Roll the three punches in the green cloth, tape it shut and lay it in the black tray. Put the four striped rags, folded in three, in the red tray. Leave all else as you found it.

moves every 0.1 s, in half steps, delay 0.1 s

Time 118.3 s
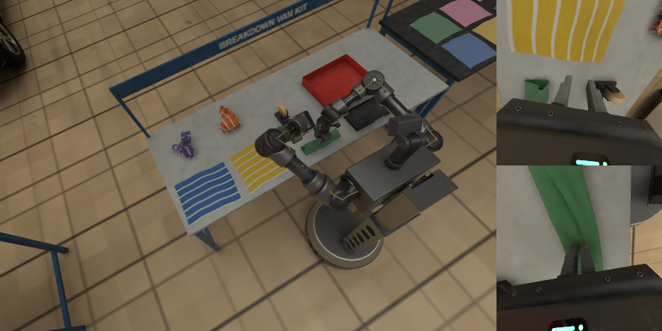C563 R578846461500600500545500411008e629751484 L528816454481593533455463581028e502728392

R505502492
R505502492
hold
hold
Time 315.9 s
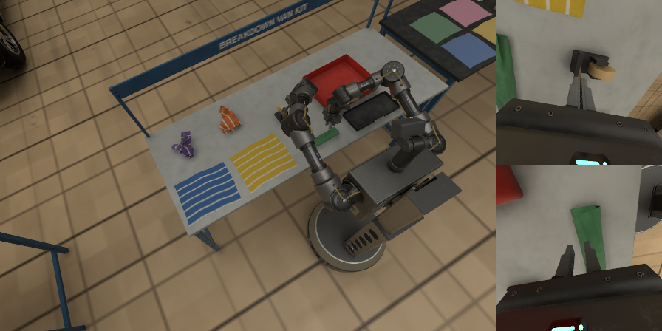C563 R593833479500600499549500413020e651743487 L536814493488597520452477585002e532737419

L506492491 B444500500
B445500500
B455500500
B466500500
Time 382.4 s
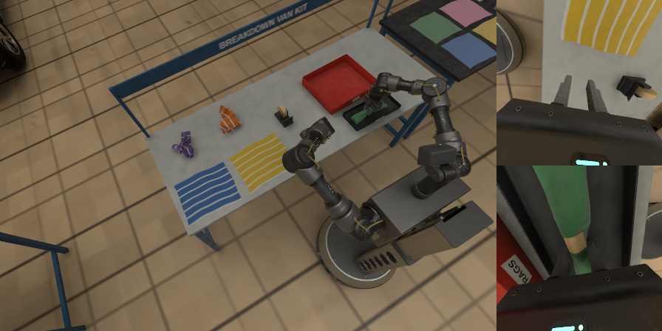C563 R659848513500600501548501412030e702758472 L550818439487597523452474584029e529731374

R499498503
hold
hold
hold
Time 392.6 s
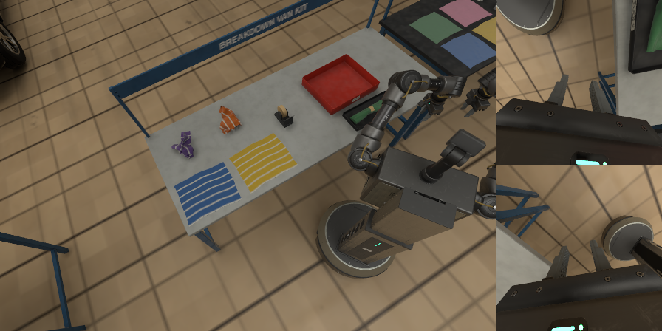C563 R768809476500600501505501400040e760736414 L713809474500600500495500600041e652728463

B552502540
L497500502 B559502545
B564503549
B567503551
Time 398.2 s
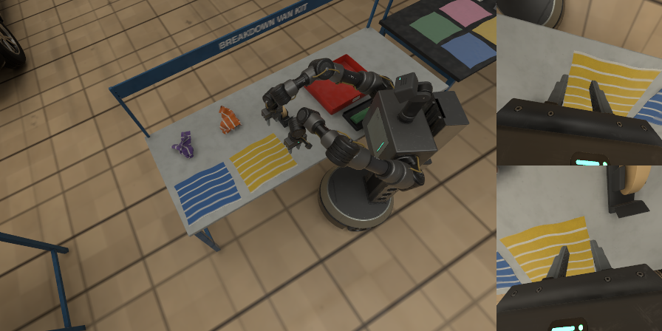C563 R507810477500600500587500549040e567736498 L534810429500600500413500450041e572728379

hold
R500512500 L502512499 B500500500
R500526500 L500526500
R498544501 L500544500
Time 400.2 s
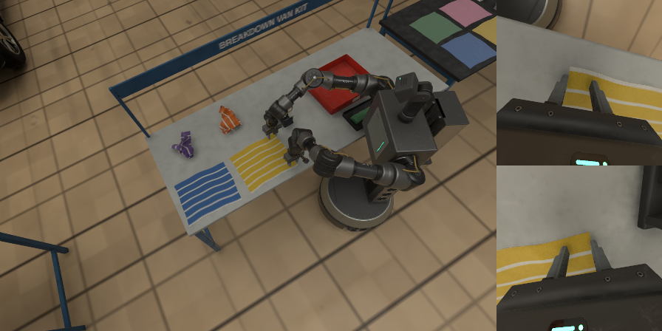C563 R507848477500600500587500549040e560759505 L535849429500600500413500450041e562753379

L500498500
hold
L500496500
hold
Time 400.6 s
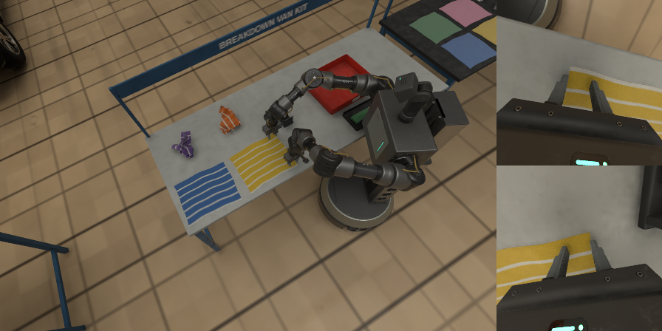C563 R507849477500600500587500549040e560759505 L535848429500600500413500450041e562753379

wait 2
L500502500
R502502499 L500504500
R502506499 L500506500
R500508500 L500506500
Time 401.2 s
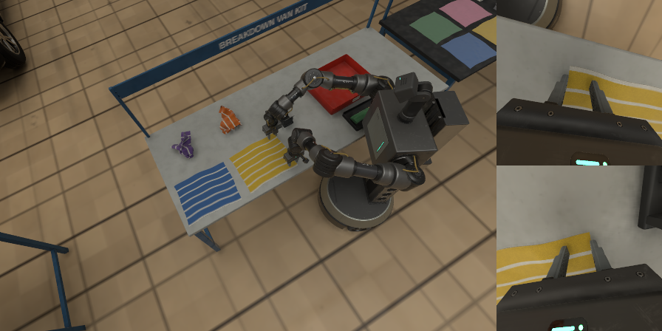C563 R507849477500600500587500549040e560759505 L535849429500600500413500450041e562753379

R500506500 L500506500
R500506500 L502506499
hold
L500504500
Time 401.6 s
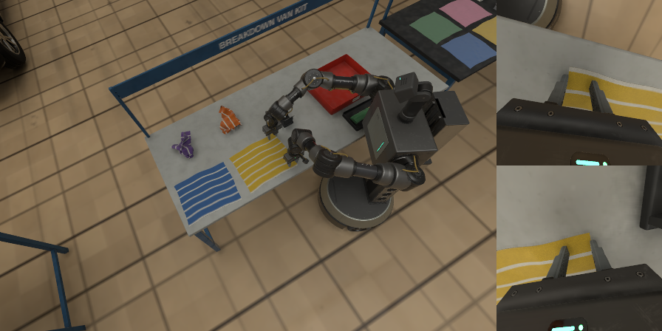C563 R507850477500600500587500549040e560759505 L535850429500600500413500450041e561754379

hold
L500504500
hold
R501506502500500500497 L501504502500500500497
R504506502 L504506502
R507506503 L507506503
R508506505500500500497 L508506505499500498497
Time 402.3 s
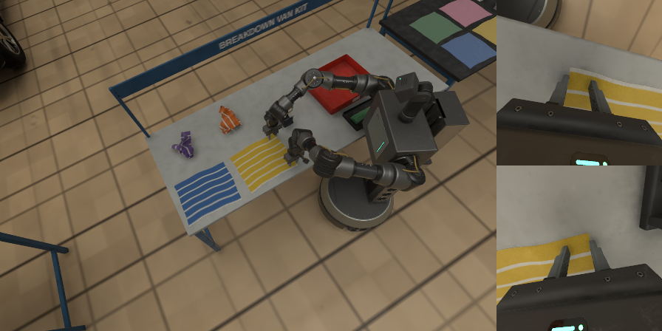C563 R507850477500600500587500549037e560759505 L535850429499600500413500450038e561754379

R509506506 L508506505
R507506507499500498497 L508506505500500500497
R507506507 L508506505
R506506506502500499497 L508506505502500499497
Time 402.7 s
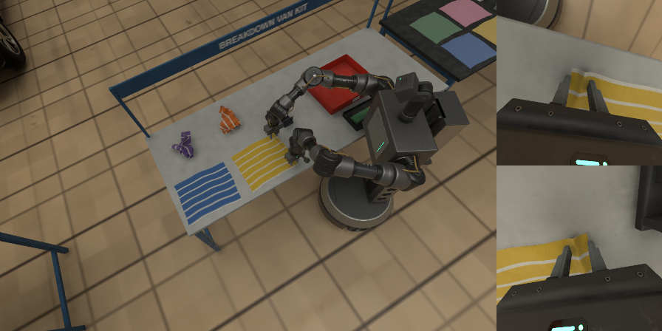C563 R509850478500600500587501550031e560759508 L537850429500600500413500450031e561754379

R508506505 L508506505
R508508505500500500497 L508506505500500500497
R506506506
R503506505499500498497 L504506502499500498497
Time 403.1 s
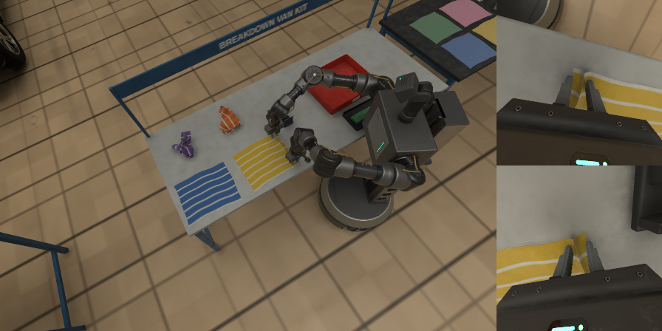C563 R510850479499600500587500550025e560758509 L538850430499600500413500450025e561754379

hold
R500508500502500499497 L501506502500500500497
hold
R501506502500500500497 L500508500502502499497
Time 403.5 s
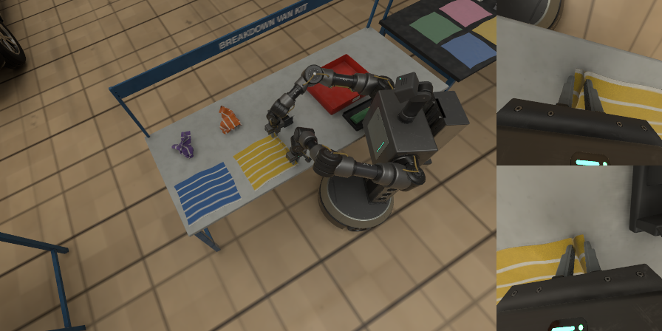C563 R510850479500600500587500550019e560758510 L538850431500600500413499450019e561754380

hold
R498506501499500498497 L500508500499500498497
hold
R500506500500500500497 L500508500500500500497
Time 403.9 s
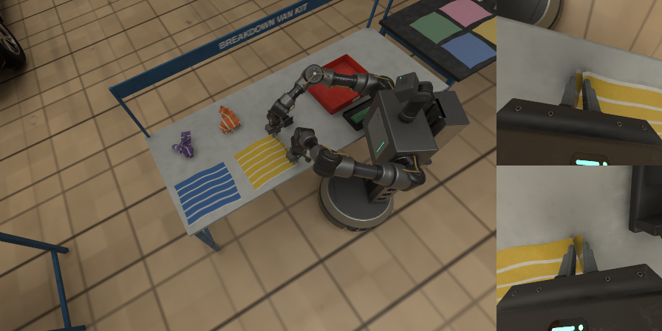C563 R511850479500600500587500550013e560758510 L539850431500600500413500450014e561754379

hold
R500506500500500500497 L500508500500500500497
hold
R501506502501500497497
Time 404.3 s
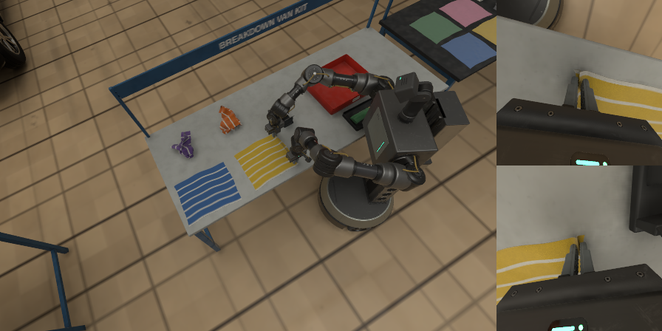C563 R510850479499600500587501550006e560758510 L538850431499600500413499450008e561754379

R498504501 L499504498
R497496499500500500500 L496496498
R493482497 L493482497500498500495
R491466497498500501500 L491466497498498501500
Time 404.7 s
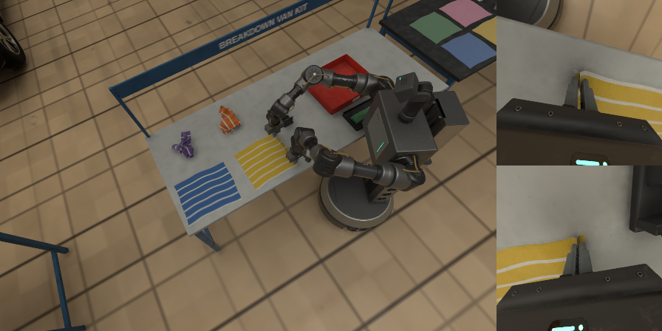C563 R510849479500600500587500550002e560758509 L538849430500600500413500450006e561753379

R488454493498500504500 L490454492498500504500
R488450493496500505500 L489450490498502504500
R488450493497500507500 L487450491496500505500
R487448494497500507500 L486448493496500505500
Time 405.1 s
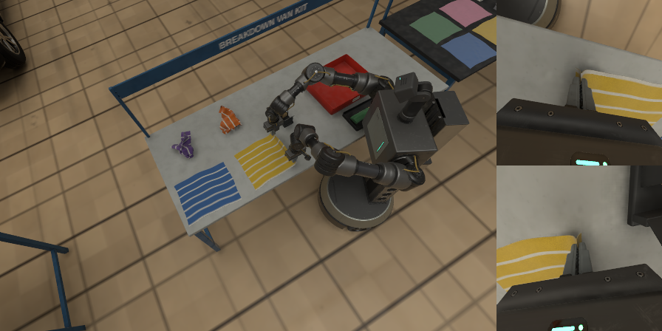C563 R508841478498600498587503550002e561753509 L536841429498600499413497450002e563748379

R486444493495502508500 L486442493495502508500
R486438490495502510500 L485440488495502510500e521452503
R487434487494502513500 L483436485493502514500
R487430487491504515500 L482430483491504515500
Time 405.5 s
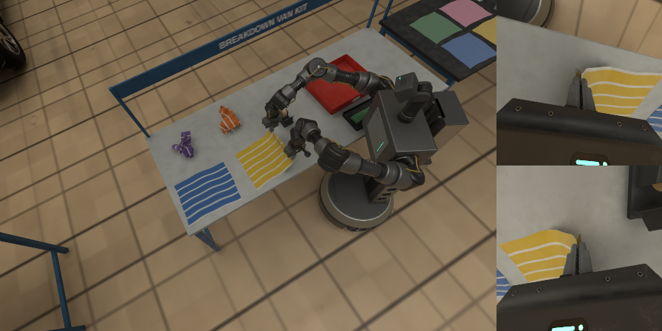C563 R505829476492600495587509549002e563747510 L533829427492600496413491451002e566739379

R489428486489504516500 L482428483489504516500
R490428488490504518500 L481428481489504519500
R491428487491504520500e524460530 L481430481490504521500
R493430485490506521500e525462531 L485430481490506521500e535448503
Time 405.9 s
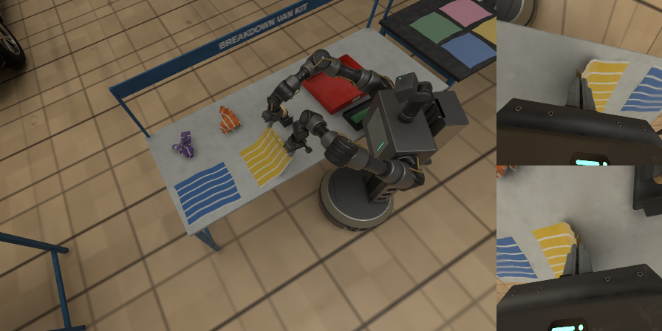C563 R502814473480597489586523546002e567739516 L529814423480597489414477455002e572729380

R496432486490506521500 L488432482490506521500e546440508
R501436490490506518500 L491434487490506518500e547444510
R504438495492506517500 L494438487492504517500e539454506
R507442493492506517500 L497444488492504517500e533462500
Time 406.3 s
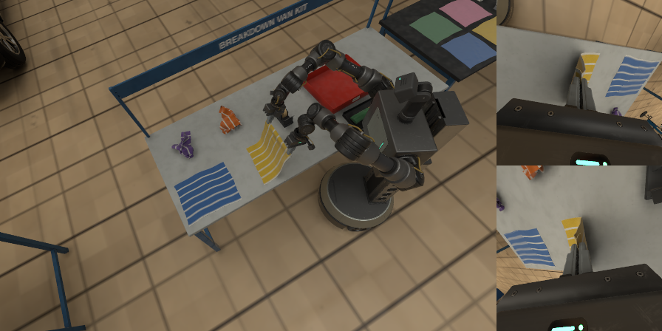C563 R502800471466593484584538540002e573732522 L526800420466592484416462460002e581717381

R509444492494506516500 L497446488492506517500
R510446493494506516500 L501446490493506514500
R511446495493506514500 L501446490493506514500
R514448496493506514500 L501446490494506516500
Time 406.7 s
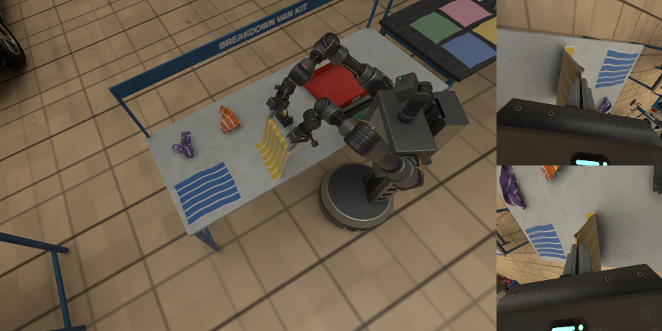C563 R503788469455587481580549534002e577727527 L526788418455587480420451466002e587710381

R516450495495506515500 L502450489494508516500
R516450492495508515500 L501450487495508515500
R517450494495508515500 L504450488495508515500
R518452495495508515500 L504452488495508515500e535472487
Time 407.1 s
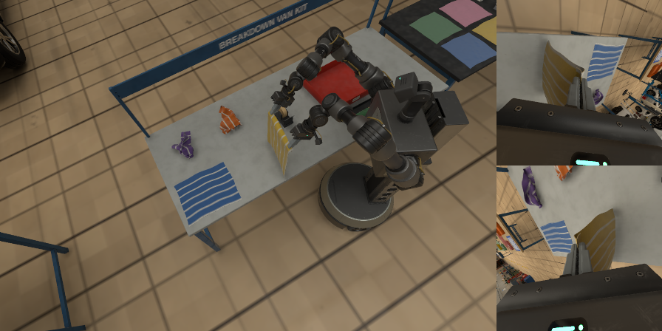C563 R507777468445581480576559528002e582723531 L526777415444580479424441472002e593704378

R520454494495508515500 L505454490495508515500
R523454495495508515500 L506454491495508515500
R523456495495508515500e527474504 L508454490495508515500
R526456495495510515500 L508456490495510515500
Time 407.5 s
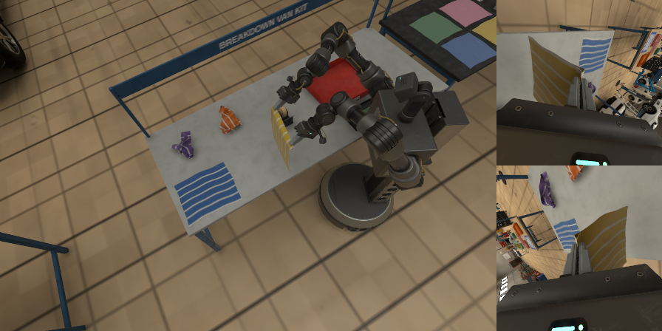C563 R511768467435574480570568521002e586719533 L527768413435573481430432479002e600699375

R528458496497510514500 L511458491495510515500
R531458497497510514500 L512460490497510514500
R533460496497510514500 L513462491497510514500
R534464497497510514500 L515462493497510514500
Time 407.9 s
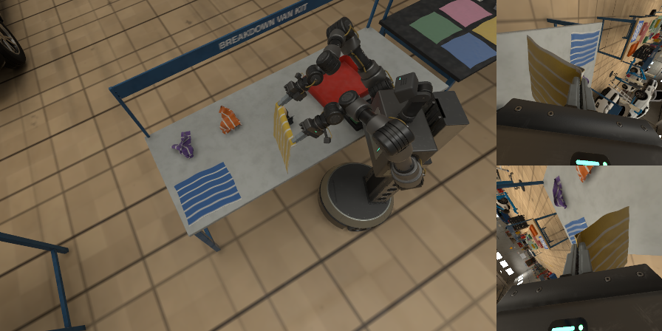C563 R517758466427566483564575515002e592713533 L529759411426566483436424486002e606695371

R532468498499510513500 L516466495497508514500
R528474499499508510500e529470486 L514474496499508510500
R519484500499506506500e526474488 L508484497499506506500
hold
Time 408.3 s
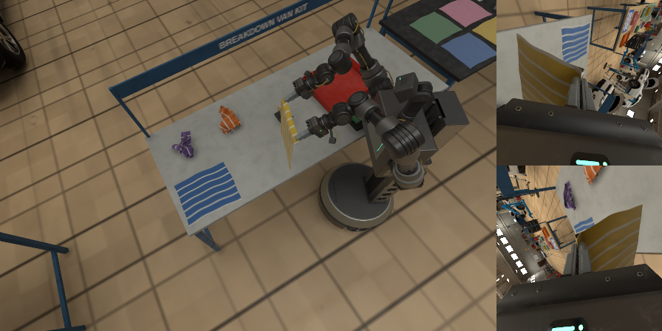C563 R523752466420559487558581509002e597708532 L532752410420558488442419491002e611693366

R500500500
R498502501500500500500
hold
hold
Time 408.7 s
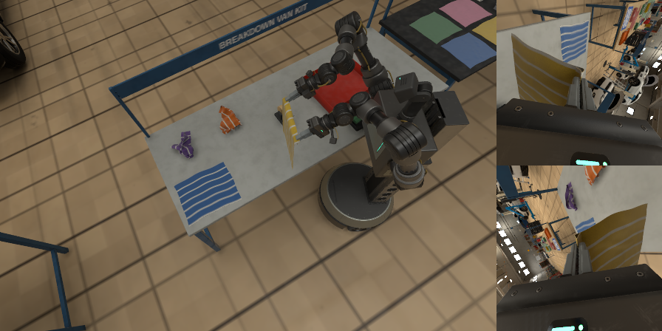C563 R524751466419558488557581508002e599706531 L532751410419558488443418492002e611692365

hold
L503500498
R500500500
hold
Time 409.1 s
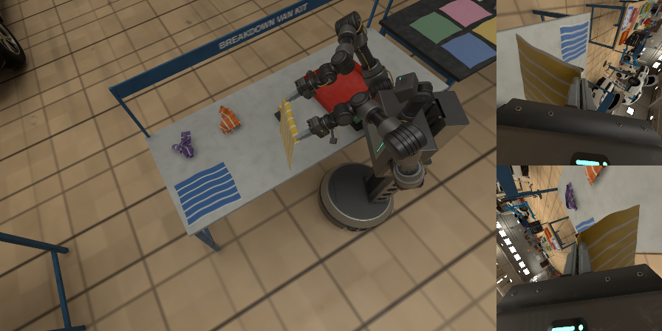C563 R524751466419558488557582508002e599706531 L532751410419558488443418492002e612692365

hold
hold
hold
hold
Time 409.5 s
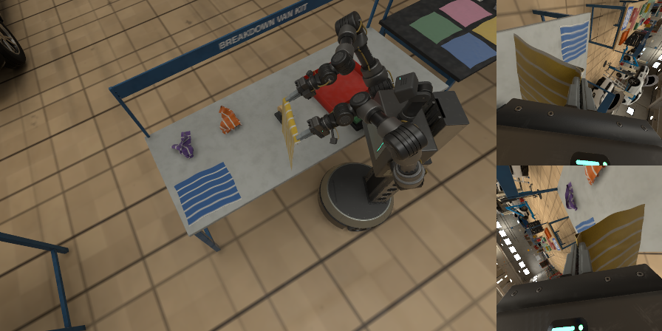C563 R524751466419558488557582508002e599706531 L533751410419558488443418492002e612692365

hold
hold
hold
hold
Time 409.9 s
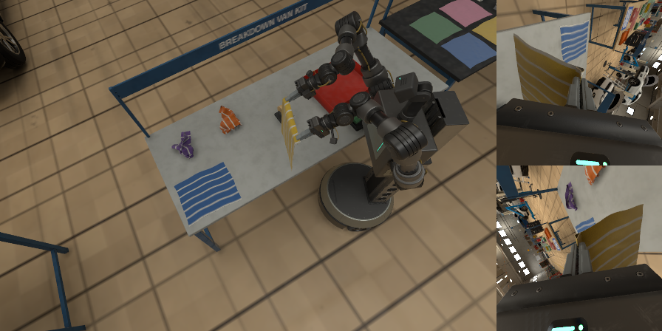C563 R524751466419558488557582508002e599706531 L533751410419558488443418492002e612692365

hold
hold
hold
hold
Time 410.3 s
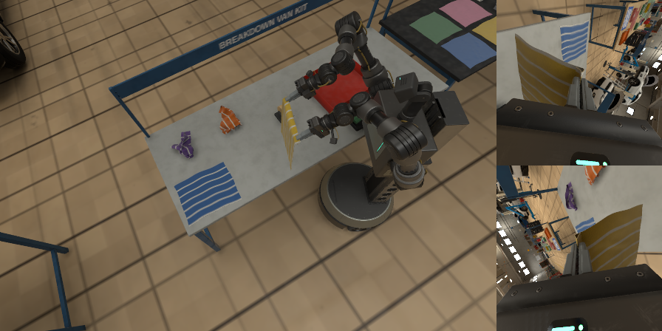C563 R524751466419558488557582508002e599706531 L533751410419558488443418492002e612692365

hold
hold
hold
B500500495
B500500487
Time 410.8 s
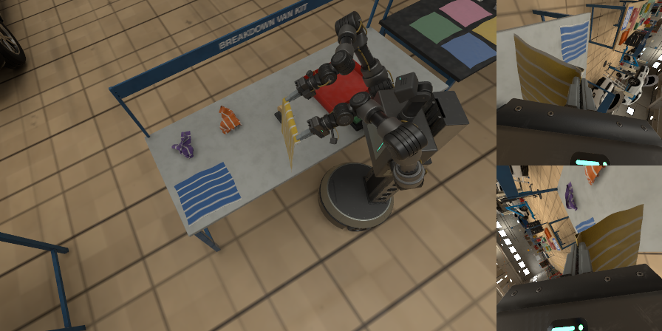C563 R524751466419558488557582508002e599706531 L533751410419558488443418492002e612692365

L500500500 B500500478
L499500503 B500500469
B500500461
R502500503 B500500453
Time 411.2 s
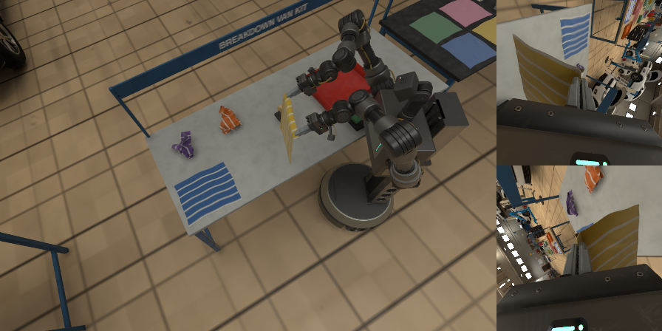C563 R526751474419558493558582505002e605706535 L531751418419558493442418495002e608692369

L501500502 B500500447
B500500440
L501498502 B500500435
R501500502 L501498502 B500500429
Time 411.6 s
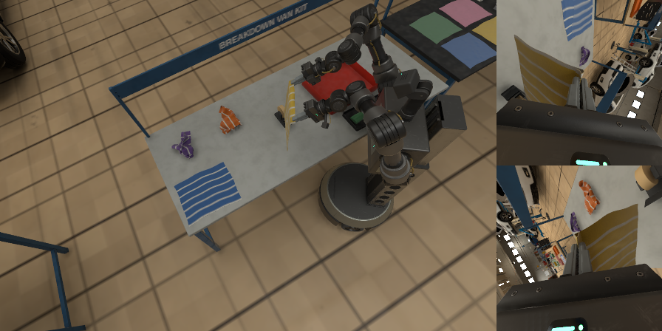C563 R535751496419558505558582496002e621706544 L530751439419558506442418504002e598692379

B500500425
R501498502 B500500421
B500500419
R503498501500502500500 B500500417
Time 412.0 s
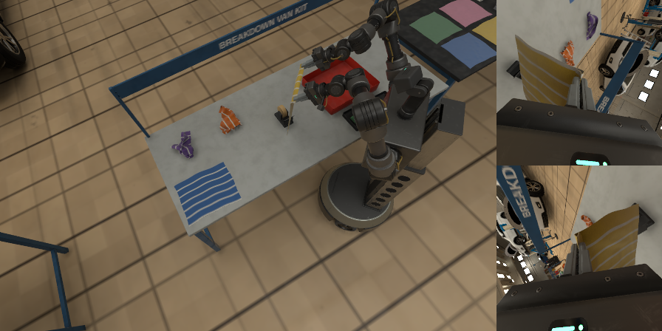C563 R551751524422558523555582483002e647706552 L535751470422558523445418517002e588692397

R502500499 B500500414
B500500415
B500500416
B500500418
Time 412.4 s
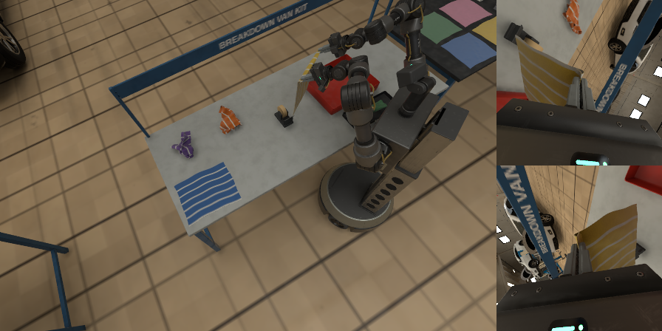C563 R578751551430558542549582470002e677706554 L548751502430558542450418530002e582692418

B500500421
B500500424
B500500430
B500500433
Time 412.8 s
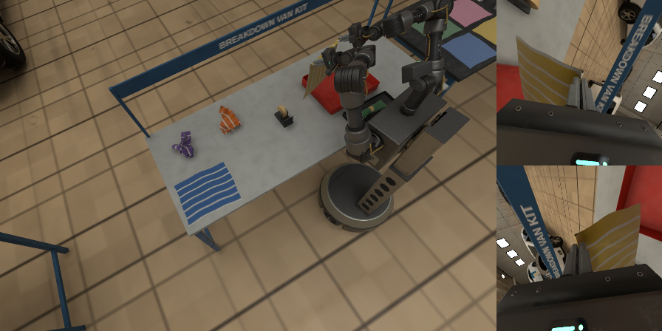C563 R607751569442558557541582459002e704706549 L568751529441558557459418540002e580692439

B500500440
B500500447
R497500499 L499500498 B500500455
B500500462
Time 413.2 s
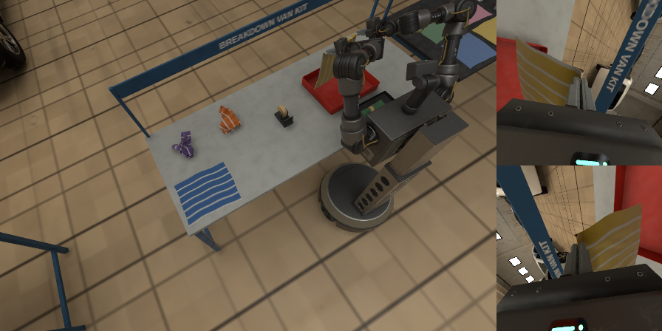C563 R633751578453558567533582452002e725706541 L587751546453558567467418547002e583692455

B500500470
B501500478
R499498498 L499500498e503496493 B501500488
R497498499 L496500498
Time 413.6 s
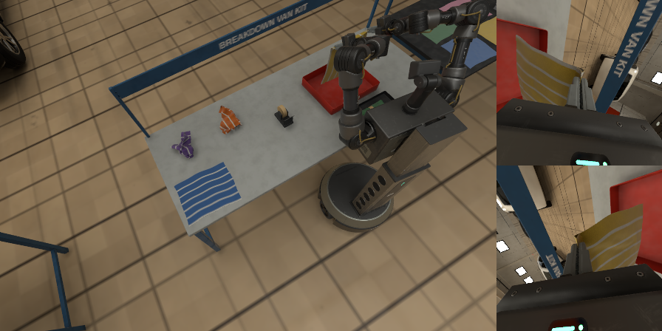C563 R646751581460558571528582450002e734706536 L598751553459558571471418550002e585692463

hold
hold
R500500500
hold
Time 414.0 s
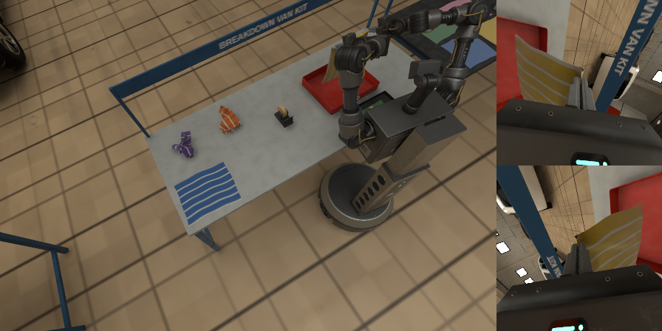C563 R647751581460558571528582449002e735706535 L598751553460558571472418550002e586692463

R501500502500498500500
R500500500
R499500498500500500500
hold
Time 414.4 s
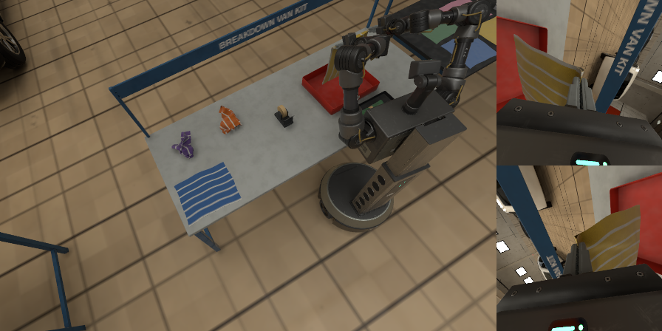C563 R647751581459558571529582450002e735706536 L598751553460558571472418550002e586692463

hold
hold
hold
hold
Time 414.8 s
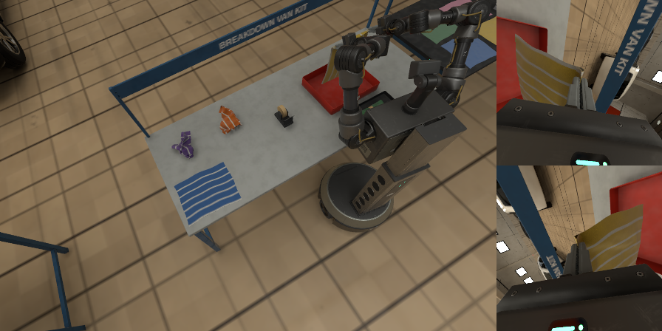C563 R647751581460558571529582450002e735706535 L598751553460558571472418550002e586692463

hold
hold
hold
R495502510 L497502509
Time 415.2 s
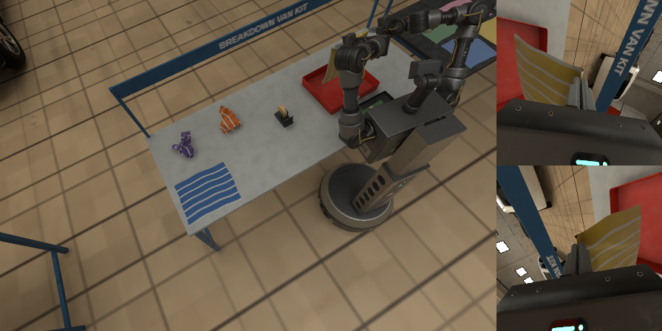C563 R647751581460558571529582450002e735706535 L598751553460558571472418550002e586692463

R491506523 L491506523
R486512538 L486510538499498498500
R481514548499498498500 L484514546
R480516551497498499500 L483516547497498499500
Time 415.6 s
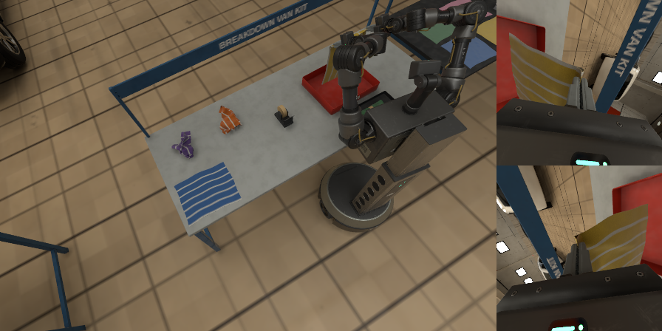C563 R645753587460558571529581449002e733708538 L596753559460558570471419550002e585693466

R483516547497498499500 L483516544497500499500
R484518541 L484516541497500499500
R484518539499500498500 L484518539496500498500
R485518536496500498500 L485520536e499516524
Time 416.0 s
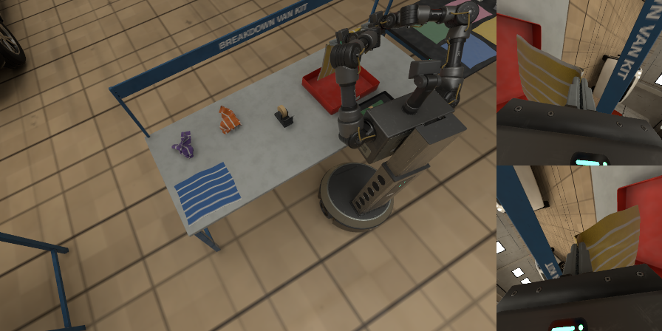C563 R641756596460560569530580448002e730713543 L592756568460560569470420552002e584698474

R486520533 L485520531499500498500
R486522530496500498500e480512510 L486522530496500498500
R486524530496500498500e479512511 L488522529
R485524529496500498500e479514511 L486526530496500498500
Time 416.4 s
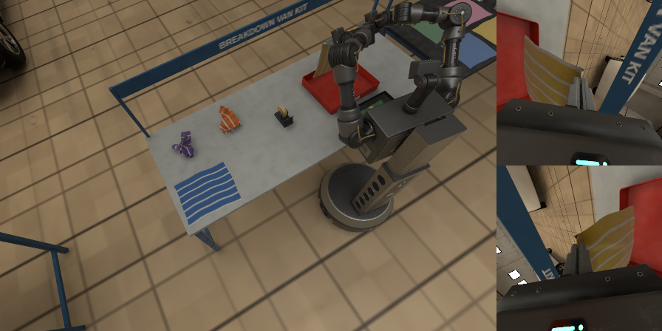C563 R638761603461563567532578446002e725716546 L589761575461563567468422554002e583701479

R487526528494500499500e480516513 L487526528495500496500
R488528526493500497500 L487528525492500495500
R491526523493500497500 L490526521493500497500
R492528517495500496500 L492528517493500497500
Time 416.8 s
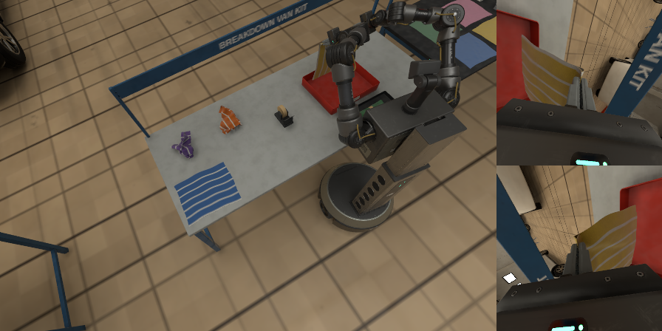C563 R635767609462566564534575443002e721719548 L586766581462567564466425557002e582706485

R495528510495500496500 L494528513495500496500
R498528504493500497500 L498528504495500496500
R502528496493500497500 L501528494493500497500
R505526490493500497500 L507528488493500497500
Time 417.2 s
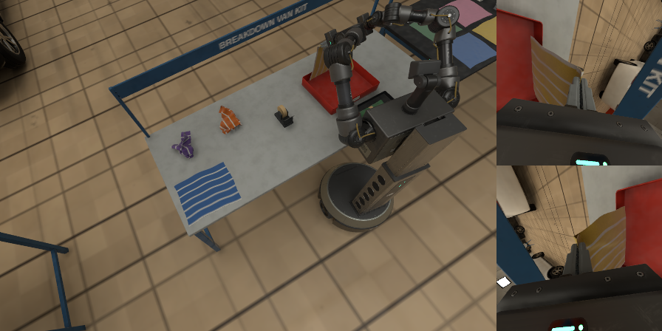C563 R634773611464570561535571440002e718722551 L585773583464570562464429560002e581709488

R508528483492500495500 L509528485492500495500
R510530482491500494500 L508528483492500495500
R510530482491500494500 L510530482491500494500
R510530482491500494500 L510530479490500495500e497502502
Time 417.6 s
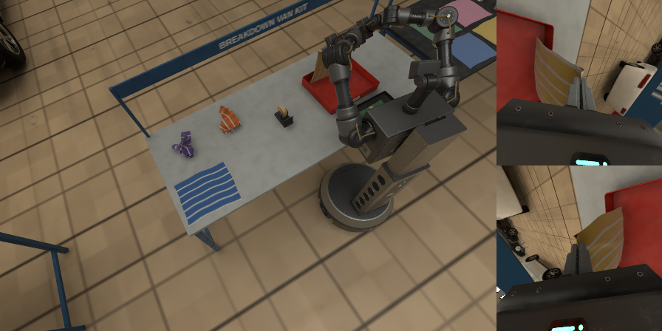C563 R636779608466574558538567436002e718724552 L587779580466574558462433564002e580711490

R510530479490500495500 L510530479490500495500e498502501
R514530477490500495500 L512530478490500495500e497504502
R515530476490500495500 L514532477488500493500e493506504
R514532474488500493500 L514532474488500493500
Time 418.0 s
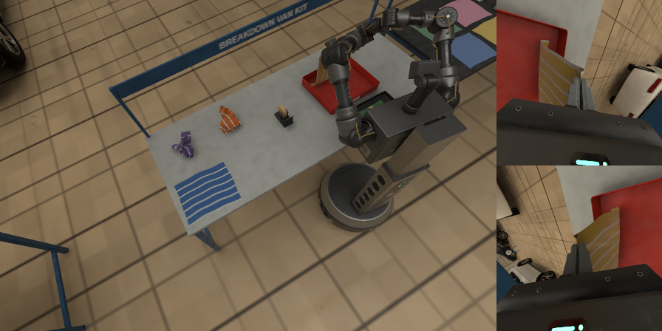C563 R638785604469579552540561432002e718725553 L590785575469579552460439568002e579712490

R513534472488500493500 L513532472488500493500
R515534471488500493500 L515534469488500493500
R517532470487500491500 L515532469488500493500
R517532468486500493500e500500500 L517532468486500493500
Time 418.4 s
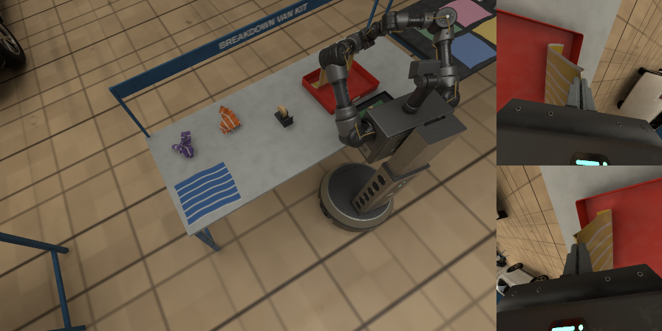C563 R641792598473585546543553427002e719727554 L593792570473585546457447573002e577713491

R518532465486500493500 L519534466486500493500
R519532464486500493500 L519534464486500493500
R519534464486500490500 L519534464485500491500
R517528470487500491500 L517528470487500491500
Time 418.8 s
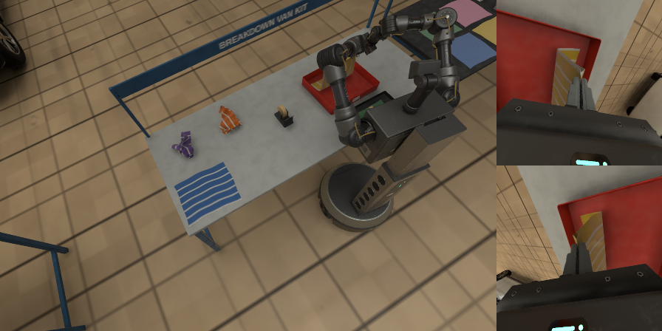C563 R645799591478590537546543422002e720727554 L597799562478590537454457578002e575715492

R512522478491500494500 L512520478491500494500
R509512487 L506510487
L501504494497500499500
L502500499
